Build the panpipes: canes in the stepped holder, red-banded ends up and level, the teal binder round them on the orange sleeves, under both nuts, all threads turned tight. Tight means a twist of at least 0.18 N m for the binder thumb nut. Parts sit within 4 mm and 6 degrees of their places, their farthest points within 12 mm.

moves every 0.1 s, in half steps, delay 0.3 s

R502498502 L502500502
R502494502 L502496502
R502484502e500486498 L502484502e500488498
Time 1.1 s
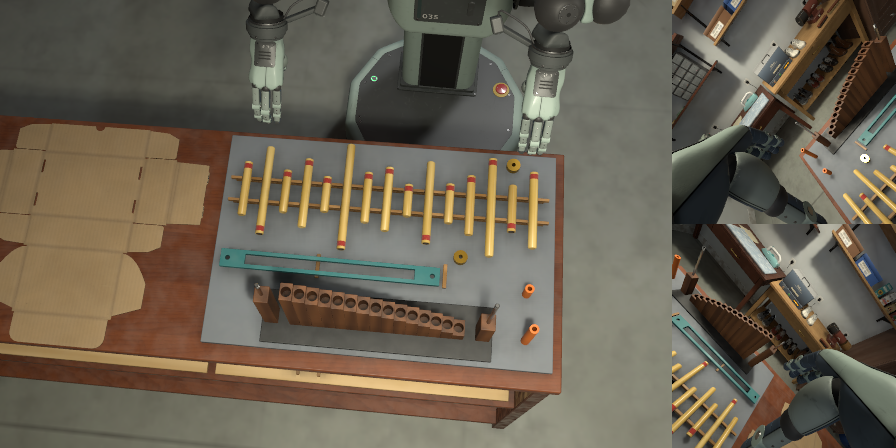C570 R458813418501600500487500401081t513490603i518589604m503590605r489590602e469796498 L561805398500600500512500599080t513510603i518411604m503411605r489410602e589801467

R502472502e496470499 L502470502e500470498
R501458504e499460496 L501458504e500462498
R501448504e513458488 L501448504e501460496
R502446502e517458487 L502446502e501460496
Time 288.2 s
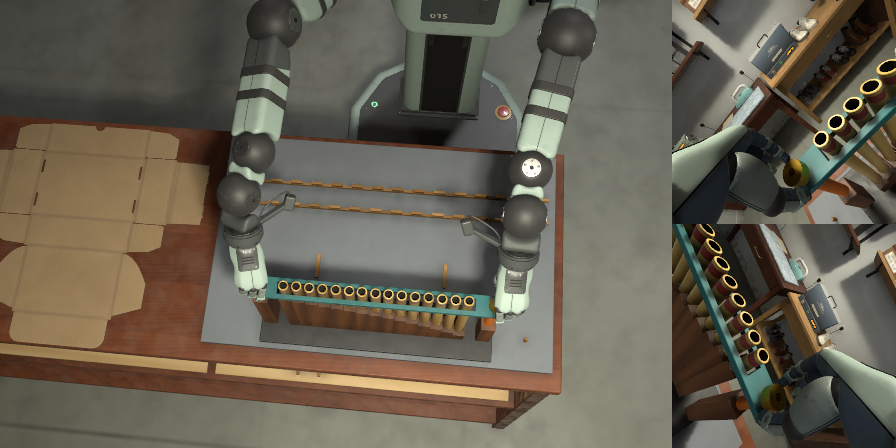C570 R446850345485599496524499403021t513516604i513562605m506536561r492534554e459794442 L552850334494600499498501600021t513484604i513438605m505464562r492466555e576790429

R501500506485430515500i500495500 L503500507487432524500
R501500506483434511500t500504500i500495500 L503500507486436518500t500495500i500504500
R501500506484442509500t500504500i500499500 L501500506487444512500t500496500i500504500
R503498505495484503500 L501500504497486504500t500499500i500501500
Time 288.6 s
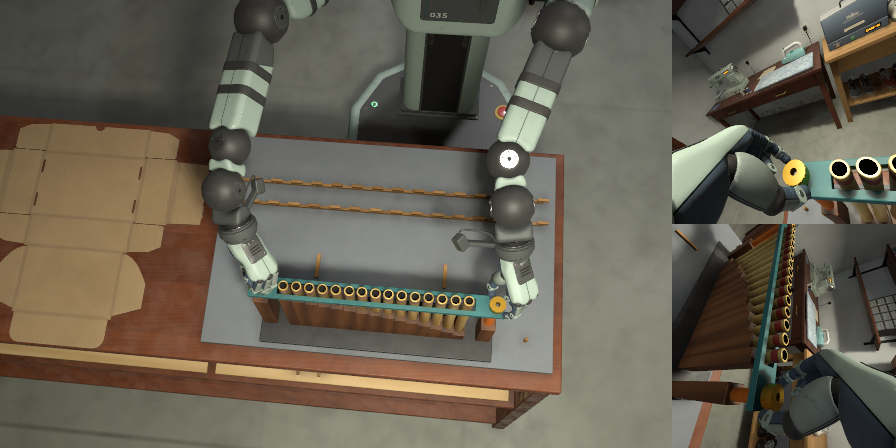C570 R446850345475592471574499433017t513518604i513560605m506537562r492533555e454795444 L552849334475595483444500583017t513482604i513440605m505464562r492466556e574789430

R505498503509534496500t500505499i501491498 L504500501508534493500t501494499i501506499r500500499
R510494502516562491500t501511497i503483496m500500497r500500498 L508498500512558484500t501487496i502514496m500500498r500500497
R506494499517570487500t501512497 L506496499512566480500t502482494i503519494m500500497
R500496498516574481500t501513496i502484495r500500497 L500496498514570474500t500484495i502515495
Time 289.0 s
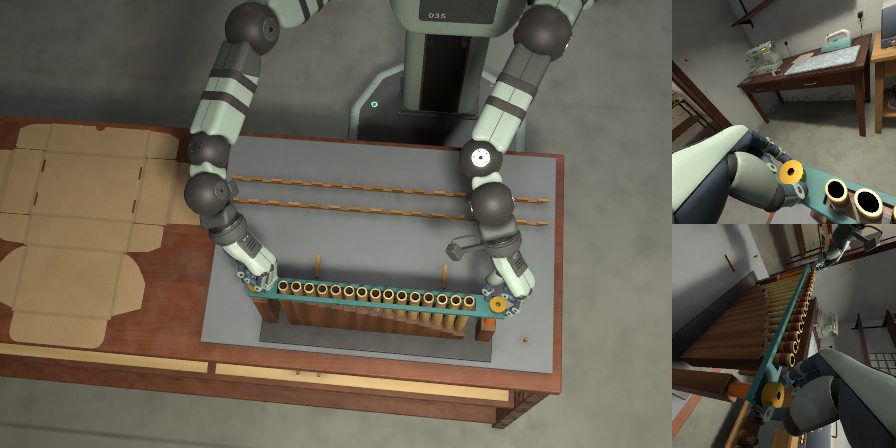C570 R445850345480589460588499453014t513522604i512560606m506537562r492533555e450801443 L551850334475593473427500568014t512479605i513441605m505464562r492466556e568792431

R498496500515578477500t502515495i501484494m500500497 L498496498511574470500t500483494i502516494m500500497r500500498
R496498499512582470500t503514496i501484495r500500498 L498496500505580464500m500500497r500500498
R496498499509586465500t503514496i502483495m500500497r500500498 L498496502502584462500t499488497i501510497r500500498
R493498503504590460500t503515495i503482494m500500497r500500498e508516483 L497496505496586460500t499487496i501512496m500500497r500500498
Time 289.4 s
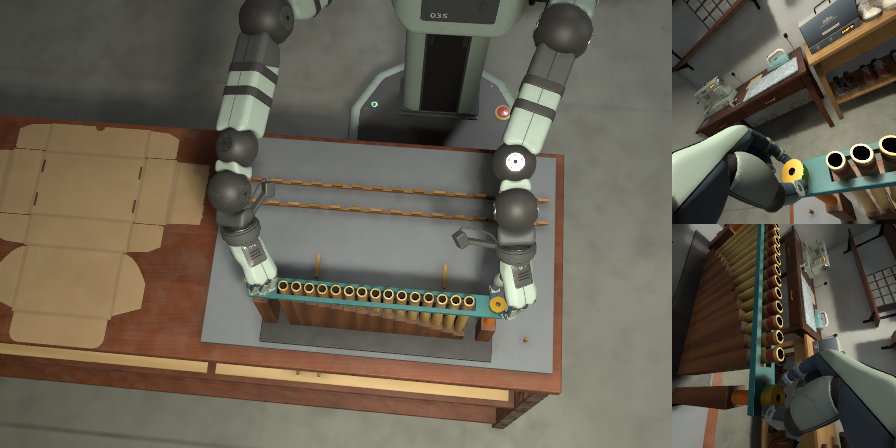C570 R446850345477596485552499415011t512523604i513557605m506537559r492534553e456794444 L552850334483598494469500595011t514477604i514444605m506464559r492466553e575789430

R493498505499592457500r500500498 L496496507488588459500t499485496i502514496r500500498
R492500509491592457500t502514496i503484495m500500498r500500498 L498498508481588463500t499483495i502517495m500500498r500500498
R496500511484592460500m500501498r500501498 L498498510478588469500m500499498r500499498
R498500512480590467500 L500498510478586477500t498485495i502515495
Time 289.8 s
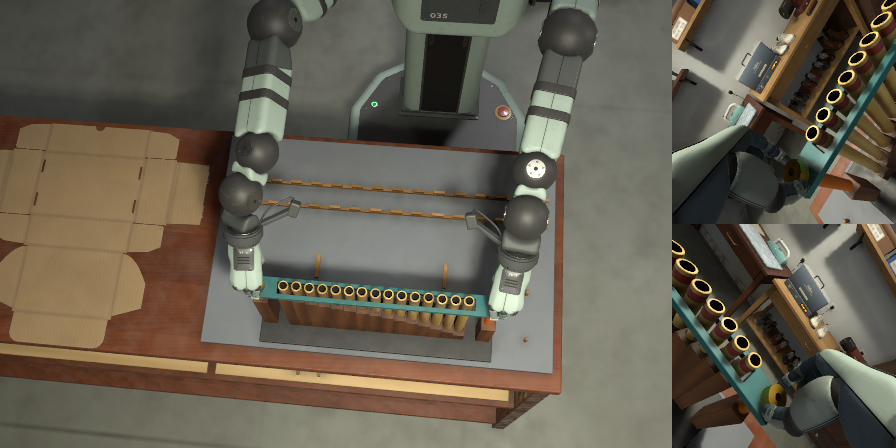C570 R446850345501600499488499401011t513523604i512556605m506537555r492534550e459795441 L551850334510599496533500595011t514477604i513444605m506464556r492466550e577790428

R500500510479586475500 L502498511479584483500t498484495i503517494r500499499
R504498511479584483500 L504498509478582489500t498490497i502511497m500499499r500499499
R504498511480580488500r500501499 L504498509477578493500t498496499i501506499
R506498509479574492500 L504498509476572497500t498494498i501507498
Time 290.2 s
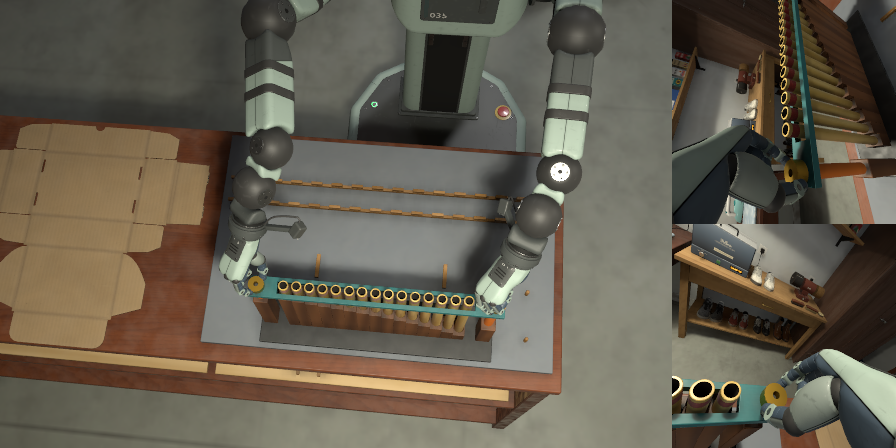C570 R445850345521595478428500431011t514523604i514556605m506538553r492534548e457794443 L551850334520593470584500555011t514477604i513444605m506463553r492465548e580789428

R506498509477570495500 L504500509476568499500t498494499i501506499r500499499
R506500509476566499500 L503500507479564502500i501506498
R507500508480560500500 L503498507485558503500
R505500507485540501500 L507498506491538502500t499490497i501506498
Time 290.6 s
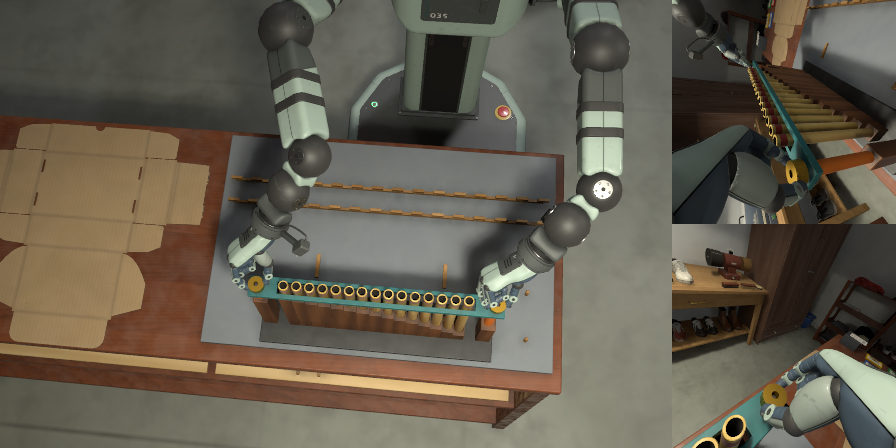C570 R445850345509588453401501483011t513523604i514556605m506538553r492535547e464795439 L551850334500585447600500500013t513478604i513444605m506462553r492464547e590794424

R503498507494516501500e536516485 L507498506496514501500t499487496i501507498
Rt502514496i501485496r500501499 Lt499488497i501512497
Lt499490497i502514496
R501498506500500500500 Lt499496499i501508498
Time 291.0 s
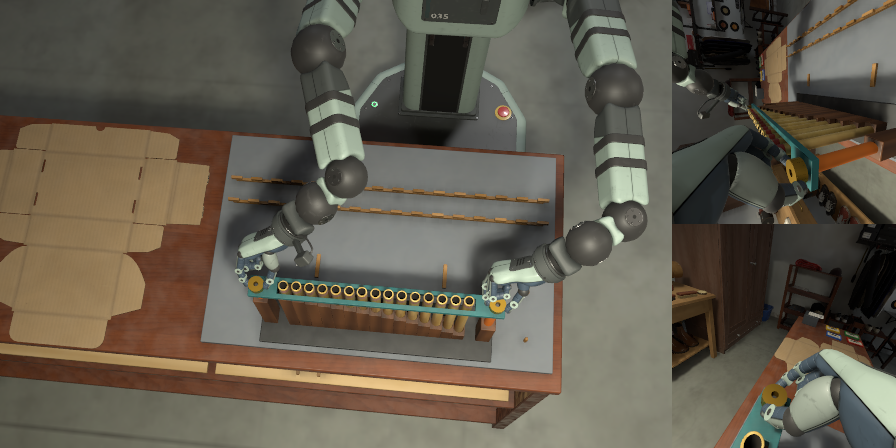C570 R446850345489581442402500519011t513523604i514556605m506538553r492535547e477801432 L552850334479579443594500465012t513477604i513443605m506462553r492463546e598811416

Rt502512497i502487496
Rt502510497i502489496
Rt501509498i501490497 L498496512
hold
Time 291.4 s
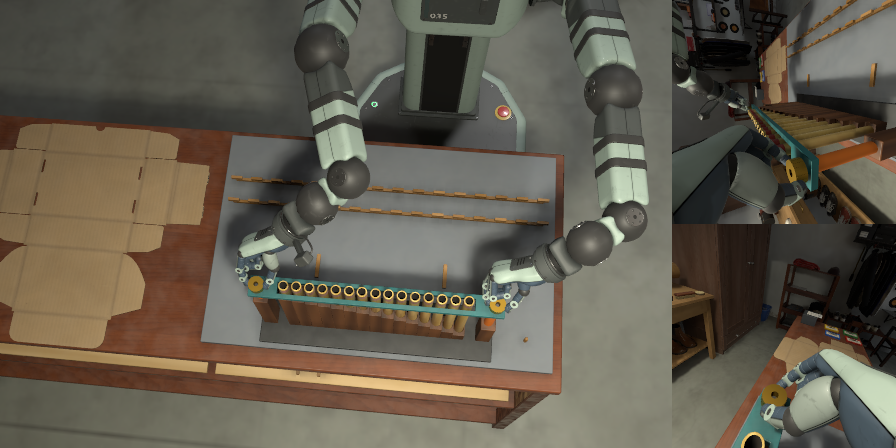C570 R446850345489581442402500520011t513523604i513556606m506538553r492536546e479801432 L552850334479579443594500465012t513477604i513443605m506462553r492463546e599813416

Rt502514496i502486496 Lt499492499
Rt502515496i502485496 L500496510
Rt502516495i502484495
hold
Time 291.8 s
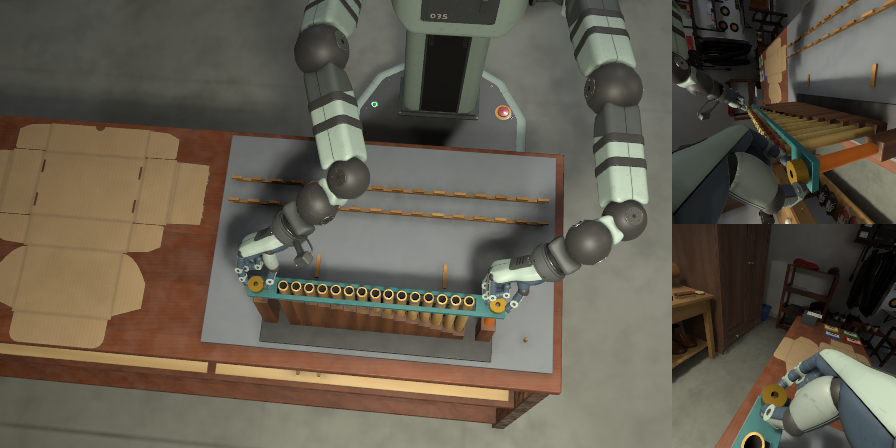C570 R446850345489581443402500520012t514523604i513556605m506538553r492536546e479801432 L551850334480579443594500466013t512479604i513444605m506462553r492463546e599812416

R499498506504488499500t501508498i501492498 L494496511502490500500t500496499i501503500e492474507
R497496505513466499500t500499500i501500500 L492496511506468499500t500500499i500501500e475428523
R495496505516448499500i501500500 L492496509513450497500t500501500i500499500e462418535
R493496503520438500500t500498500i501500500 L494496507519440498500i500498500e456438534
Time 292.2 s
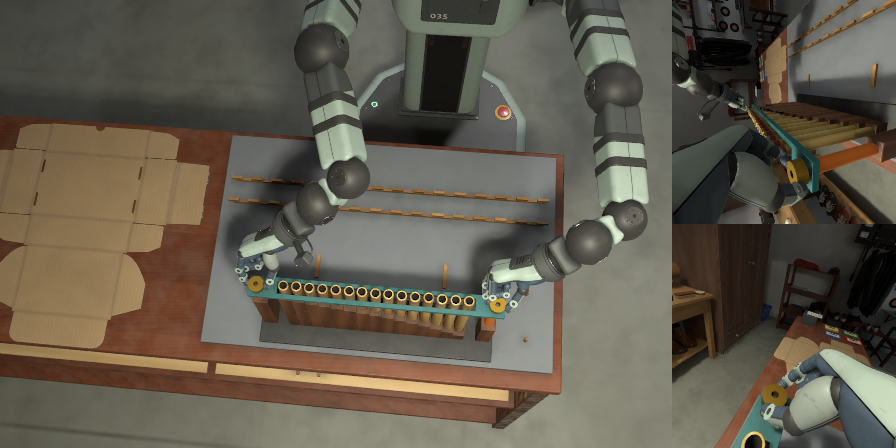C570 R446850345489581443402500518011t514523604i512556605m506538553r492536546e478801432 L551850334480580443594500467013t512478605i513444605m506462553r492463546e599811416

R494496499524432503500 L495498503523434499500t501499500e453458527
R497498495521426507500t499499500i500501500 L496500497524428503500t501499500i500498500
R499500496518422510500t499496500i500504500 L499500496523424507500t501502500i500497500
R499498496521418515500t499495500i500504499m500499504r500499504 L501498496523420509500
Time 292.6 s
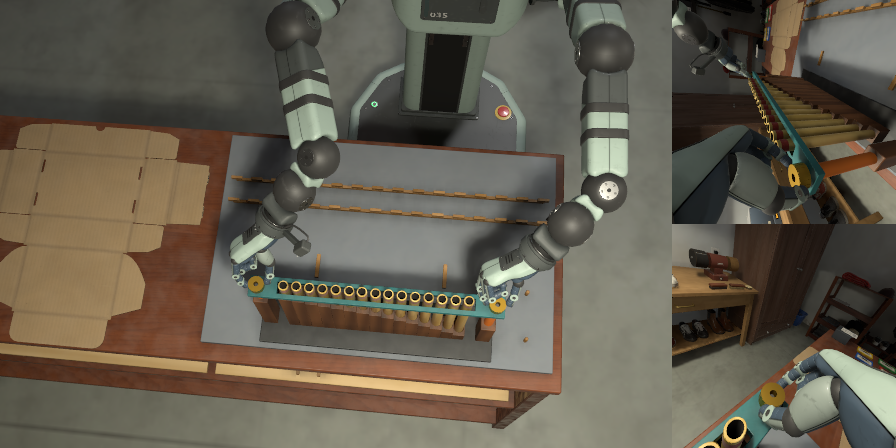C570 R445850346510589455402500478015t514521604i513559606m506538553r492536546e467794438 L551849335502586448600500504017t512482605i513443605m506462553r492463546e592795423

R501496496522414523500i500503500m500498506r500499505 L502498498522418513500t500503500i499497501m500501504r500501504
R505496497520412531500i500501500m500499507r500500505 L505498497520414521500m500500505
R509498498516410538500m499500505r500499505 L507498497520412529500i499498500m500500505r500501504
R510498500511408543500m499501504 L509498498519410537500m500500505r500501504
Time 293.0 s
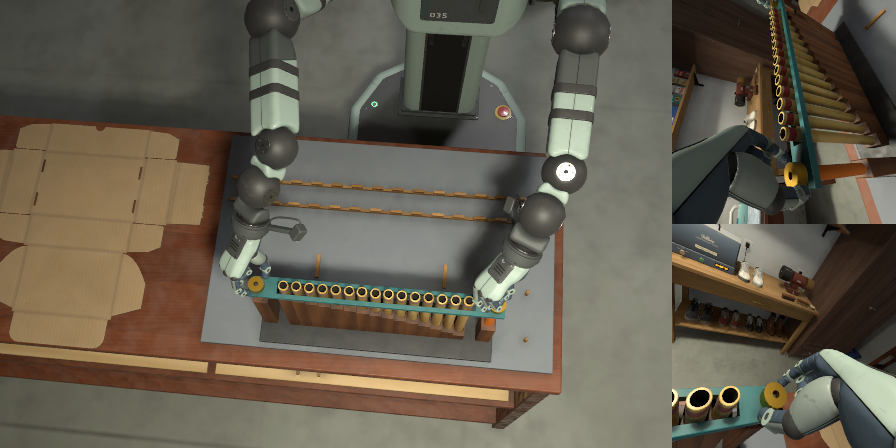C570 R445850345521596481432500427019t513518604i513562605m506537555r492536548e459793443 L551849335521594472581500559019t513483605i513440605m506462553r492463547e582789428

R510498502505408544500r500498503 L509498498514410540500m500501504r500501504
R507496506497410542500 L510498502506414540500m500501504r500501504
R507496508490414539500 L509498506500418541500
R506498509485418532500 L509498506494420538500
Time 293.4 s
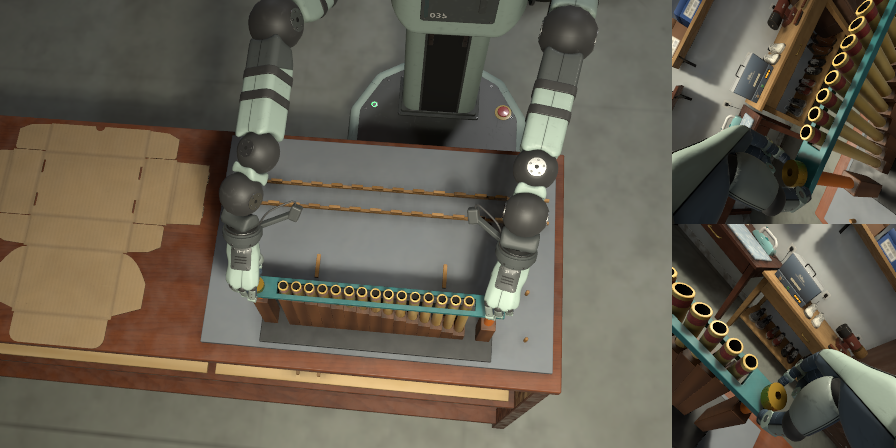C570 R445850345497600499495499400021t513516604i513563605m505537561r492535554e460794441 L551850334507600498526500597021t512484605i512438605m506463559r492465552e577790429

R504498509484422525500t500502500i500498500 L507498506489424532500t500496500i500502501
R502498509484426519500t500504500i500495500 L503500507486430526500t500494500i500504501
R501500506485430515500 L503502507488434520500t500494500i500505500
R501500506483434511500t499504500i499495500 L503502507486436516500t500495500i500507500
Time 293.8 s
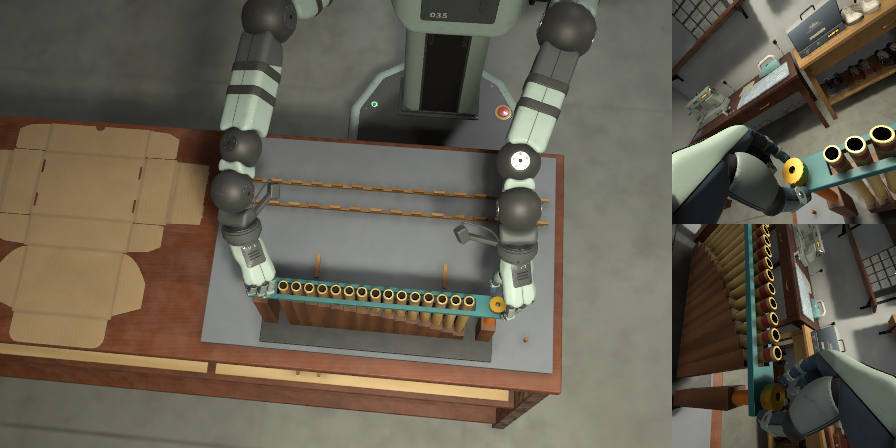C570 R446850345475595482556499417021t513516604i513563605m505537562r492534555e457793443 L552849335480598492464500593021t512484605i512438605m506463562r492466555e576789430

R501500506489452506500t499503500i499500500 L501502506490452510500t501496499i501507499
R501498504500502500500t500503500i500501500 L501498504500500500500t501491497i502512497m500500498r500500498
R506496501511546494500i501494499 L504498501510544492500t502487496i503517495m500500497
R510492500515564489500t501508498i502487497m500500498r500501498 L504496501514564484500r500500498
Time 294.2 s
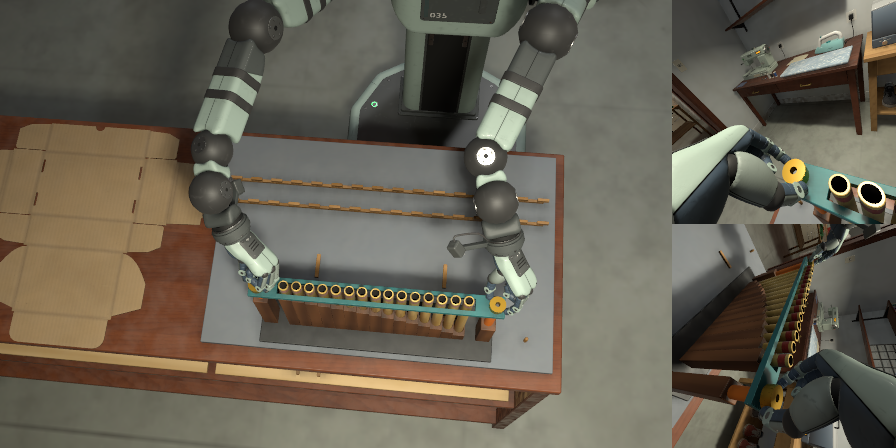C570 R445850345480589459590499456015t513520604i512559606m505537562r492534555e451800443 L552850335475592471424501565013t512478605i512441606m506463562r492466555e570791431

R506496499515570487500t501511497i502485496m500500497r500500497 L502496500513570478500t501487496i502518494m500500497r500500498
R498498498516574481500t501512497 L496496499512574474500t500485495i502519494m500500497r500500498
R496498499516578475500t502513496i501487496m500500497r500500498 L494496501511578468500r500500498
R496498499513584468500r500500498 L493496503506582462500m500500497r500500498
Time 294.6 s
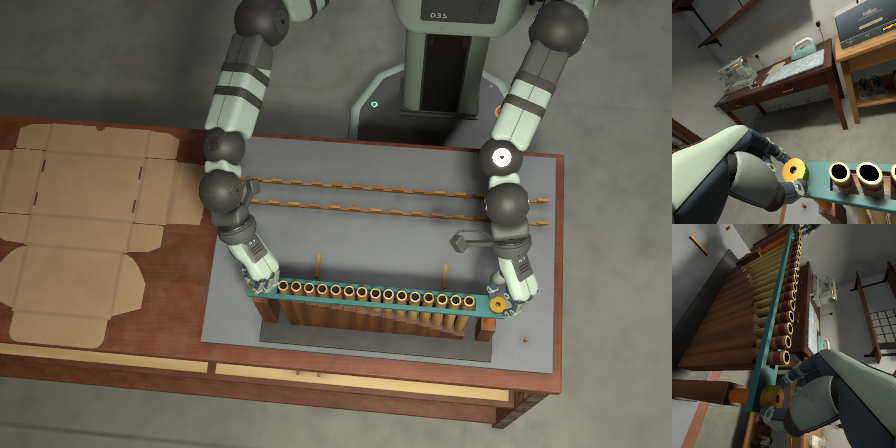C570 R446850345475593474571499429012t513522604i513557605m505537561r492534554e454796444 L552850335476596485448501585011t514476604i513442606m506463559r492466553e573789431

R494498501508588463500m500500497r500500498 L493496505500584459500r500500498
R493498505501590457500t503513497r500500498e502514488 L492498507494588460500
R492500507495590456500 L492498509488590461500t499487496i503518494m500500498r500500498
R492500509488592459500i502488497m500500498r500500498 L494498511481590463500
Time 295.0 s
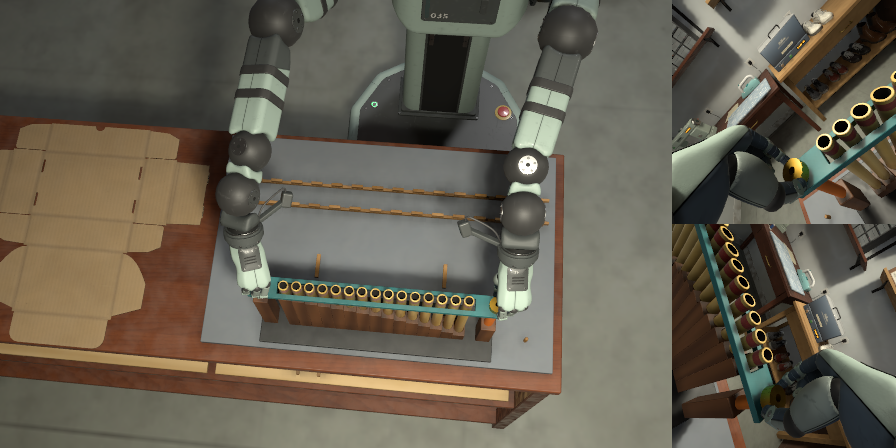C570 R446850345487599497517499401011t512523604i513556605m505537558r492534551e460793442 L552850334498600499504501600010t514476604i512442605m506463556r492466551e576790429

R496500511484592462500 L495498513478590471500
R498500512480588469500t502513496i502487496m500500498r500501498 L497498514476590479500i503516495m500499499r500499499
R499500512478586477500t502514495i502484495m500500498 L499498512477586485500
R504498511481582486500t501515495 L502498511478582489500
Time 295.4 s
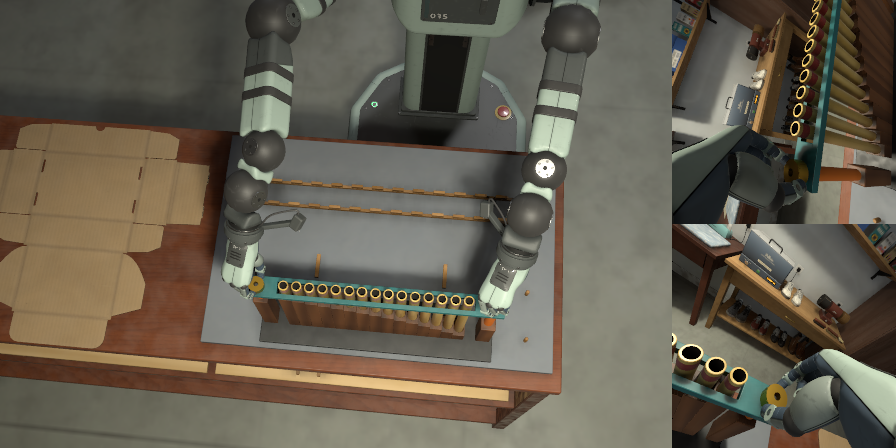C570 R445850345517598489450499413011t513523604i513557605m505537555r492534549e459794442 L551850334521596482565500576010t512476604i512443605m506463554r492466549e578789429

R504498509482578490500i501483495m500501499r500501499 L502498511477578493500
R506498509477574493500t502516495i502482494 L504498511476572497500t502484495i502516495r499499499
R506500511475570495500r500501499 L502498511477568501500i502514496
R506500511478564497500 L500498510481564504500t501485496i502512497
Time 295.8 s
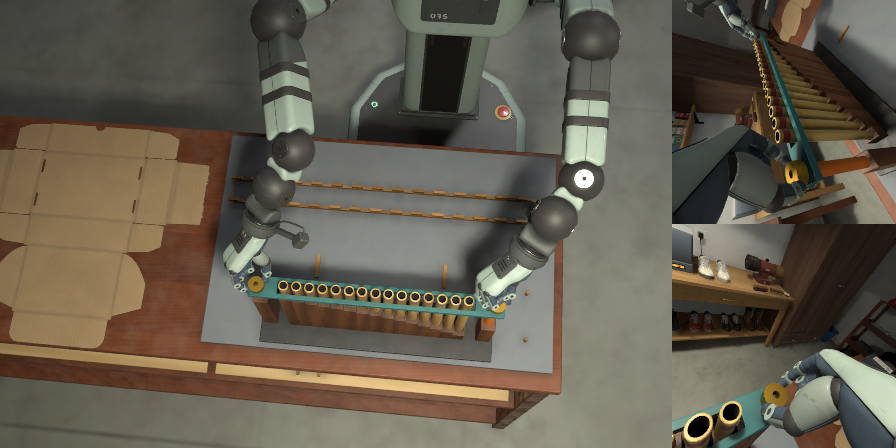C570 R445850345516591463408500460011t513524604i514557605m505537553r492535548e461793442 L551850334511588455597499523011t512477604i513444605m506462553r492465548e585790427

R505498507484550501500t501511497i501488497 L502498509487550503500t500490498i501507498
R501498506498508500500t500503499i500496499 L498498508498508500500t500496499i500501499
R497496505511466498500t500499500i499500500 L494496507509466498500t500499500i500499500
R492496507518442500500i500500499 L490494508515442497500t500501500i500499500
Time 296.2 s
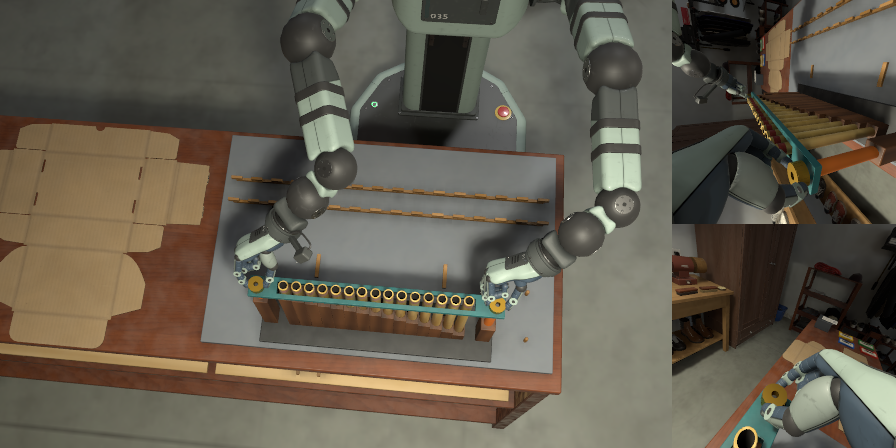C570 R446850345495583445400500509011t514524604i514557605m505538553r492536546e473797435 L551850334484580443596500473012t513479604i513446605m506462553r491464547e596802419

R493498503524432503500t499499500 L491496504521434498500
R496498497523426505500t499500500i500501500 L496498499524430503500t501499499i500498500
R497498493521424507500t499497500i500503501 L497500495523426507500t501501499i500496500
R499498494520420512500t500497500i500504501 L499500496523420509500t501503500
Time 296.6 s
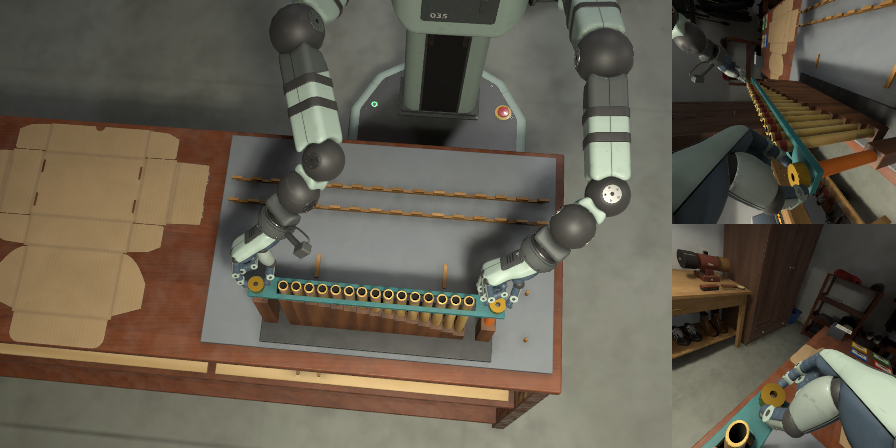C570 R445850346508588453401500484014t514521604i513558605m505538553r492536546e469795437 L551849335500584446600500499016t512482605i513444605m506462553r491464547e592796422

R501498496521414519500t500497500i500503500r500499501 L503498496522418513500t500503500m500500501r501501502
R502496498521412527500t500497500i500501500m500499504r500499504 L505496497523416519500i500498500m500501505r501501504
R506496499519410535500m500498506 L505496497523412525500m500500505r500501504
R511496498512408541500m500499506r500499505 L507498497520410533500i500498500m500500505r500501505
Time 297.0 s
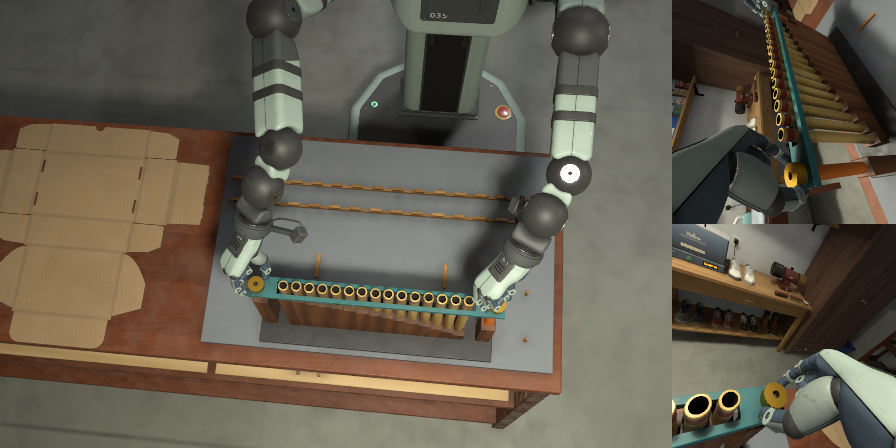C570 R445851345521595478427500431018t513519604i513562606m505538553r492536546e460793443 L551850335520593469584500554019t513483604i513440605m506462553r491464547e582789428

R510498500507408544500m500500505r500499505 L509498498515410538500m499500505r500501504
R507498504499410545500m500500504 L510498502510412541500r500501504
R507498508493412542500m500500502r500500503 L509498504503416542500
R506498509489416534500m500500502 L507498506496420538500m500500501
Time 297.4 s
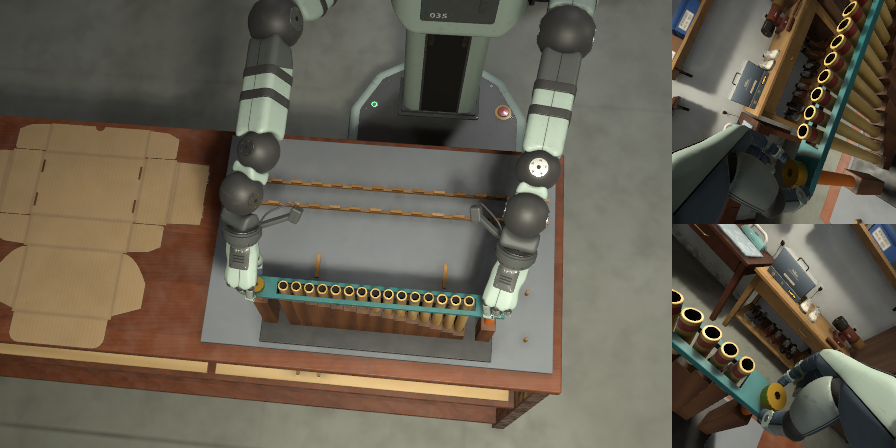C570 R445850345501600499488499401020t513517604i513562606m505536559r492534551e460794441 L551850334510599496532501595020t513484604i513438605m506463559r491466552e576790429

R506498509486420528500i500498500 L507498506491422533500m500500501
R503498507483424521500t500504501i500494500 L505500507488428528500t500496501i500503501
R501498506483428515500 L503502507487432524500i500504501
R501500506483432513500t500504500i500494499 L503502507486434518500t500496500i500504500
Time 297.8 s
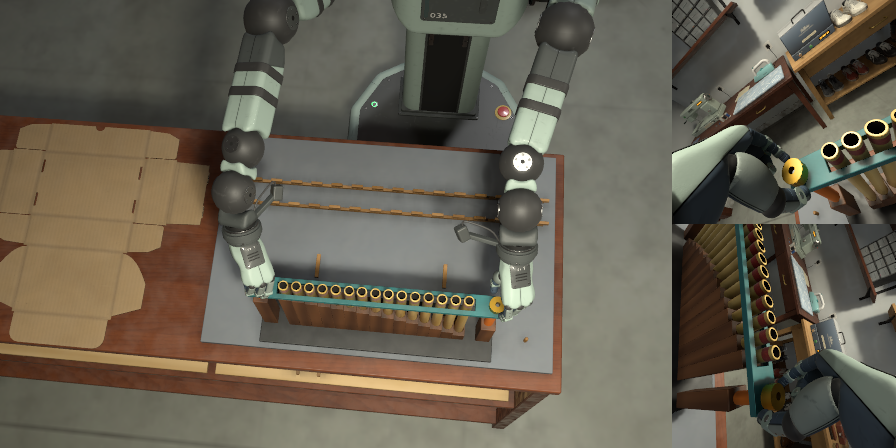C570 R446850345476596485551499414020t513517604i513562606m505536562r492534555e458793443 L551849335482598494470500595021t513484604i513437605m505463562r491466555e575789430

R503500507484440509500t500505500i500499500 L503500507487440514500t500495500i500504500
R503498505495480503500t500505499i501493499m500500499 L501500504495480505500t500496499i500505499
R504496503509532496500t501512497i502486497m500500498r500500498 L502498502506530493500t501491498i501512497m500500498r500500498
R508496502514560491500t501518494i503478493m500500497 L506496501513558486500t501485495i502519494m500500497
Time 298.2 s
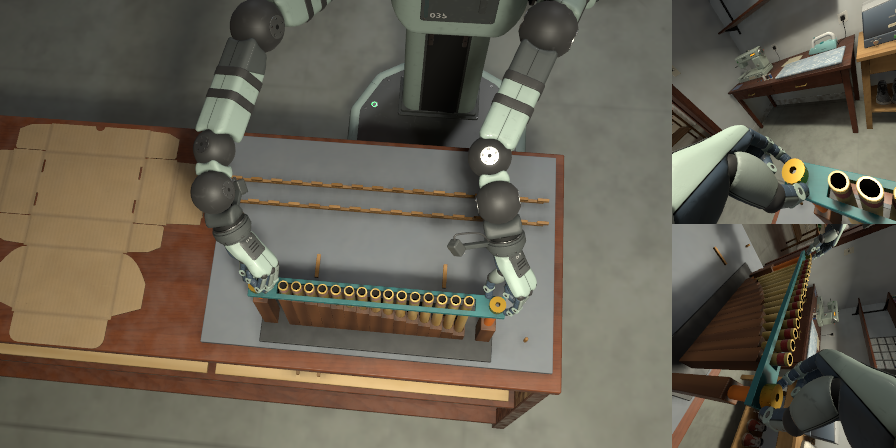C570 R446850345479589460588499453014t513520605i513558606m505536563r492534555e452799443 L551850335475593473427500568016t513480605i513440606m505463562r491466555e570790432

R506496501515568489500t501513496i502484495m500500497r500500497 L506496499514566482500t502484494i503521493r500500497
R502496500516574483500t502512497i502487496m500500497 L500496500513570476500t501483495i503520494m500500497
R500496500515578477500m500500497r500500498 L498496502511574470500t500485495i503517495r500500498
R498496500514582470500t503514496i502485495r500500498 L496496501505580464500t499488497i502514497m500500497r500500498
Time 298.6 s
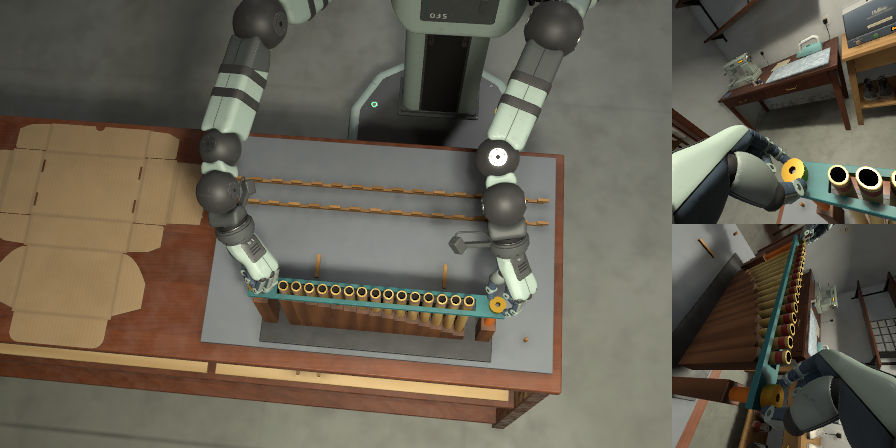C570 R446850345475592471575499434011t512522604i513556606m505536560r492534554e453797444 L552850334475595483444500583010t514476604i512442605m505463560r491466554e572789431

R498498502512586464500m500500497r500500498 L493496503502584462500t498491497i502513497r500500498
R495498503505590458500r500500498 L493498505496586460500t498495498i501509498m500500497r500500498
R495498505499594455500t503515495i502483495m500500498r500500498 L494498507490588459500t499495499r500499498
R496498507491594455500t503516495m500501498r500500498 L496498509483588464500m500500498r500499498
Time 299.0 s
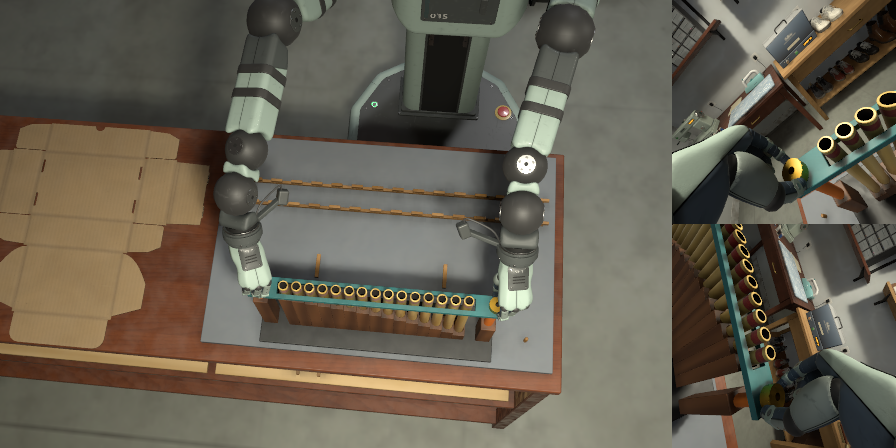C570 R445850345484599495525499403011t512522604i513557605m505536557r492534551e459793442 L552850334495600499498501600010t514475604i512442605m505463557r491466551e576789430

R496498509486592460500t502516495i502482494r500501498e491502502 L498498512478588469500t501493499m500499498r500499498
R500498510480590467500 L499498512476588477500
R502498511479588473500 L500500510477586483500t501491498i502510498r500499499
R504498511479584481500 L502500511478582489500t500492498i501507498r500499499
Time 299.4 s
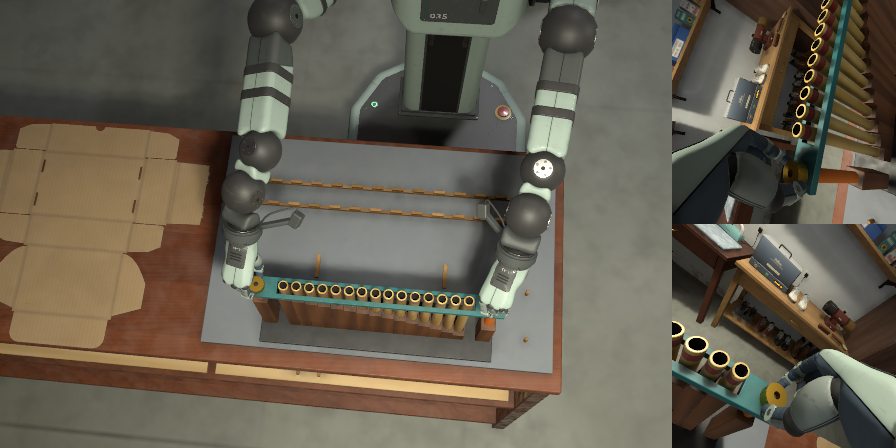C570 R445850345515599492456499410011t513523604i513557605m505537554r492534549e460793442 L551850334520597485561500580011t512477604i512442605m505463554r491465549e577789429

R506498509480580488500i503483495m500501499r499501499 L502500511477578491500i501506499r500499499
R506498509479574493500 L504500509477572495500
R506498509477570495500 L504498509476568499500
R507498508476566497500 L502500509481564502500t501489497i502508498
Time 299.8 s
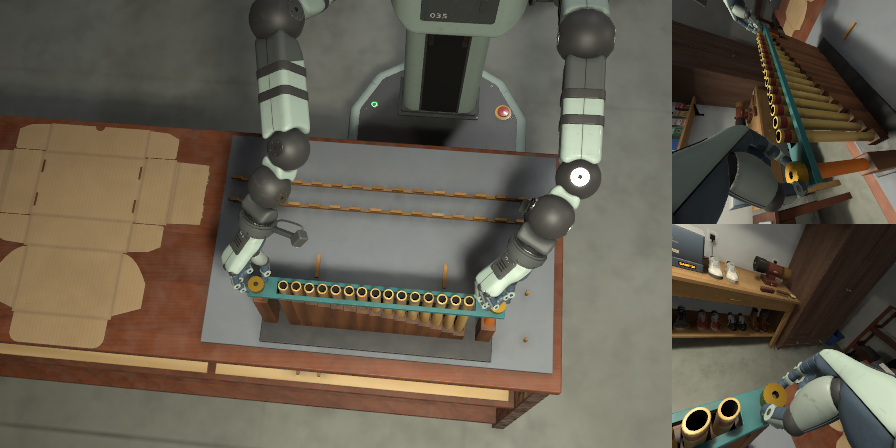C570 R445851345518592465411501455011t513523604i512557605m505537553r492535548e461792442 L551850335513589457596500528012t512478604i512444605m505462553r491464547e584789427

R507500506480560500500 L498500508485560503500t501487496i502509497
R507498506485544501500 L503498505489542504500t500485496i501509498
R503498505492520500500t502514496i502484495 L503498505495518503500t500480494i501509497
R501498506 L498498508t500479493i502514495
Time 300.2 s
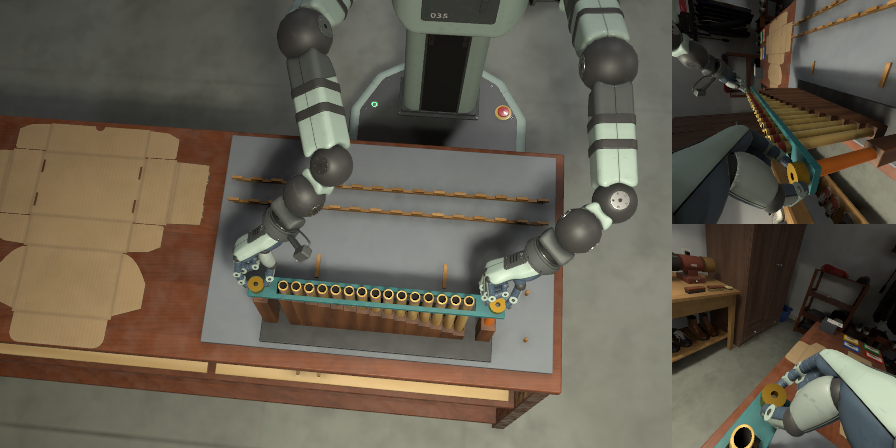C570 R446851346497584446400500505012t513523604i513557605m505538553r491536547e472796436 L551850335487581443598500478013t513479605i513445605m505462553r491464547e594799420

L496498509500500500500t500481494i503516495
Rt502512496i502484495 L496498507
Li502516495
Ri502485496
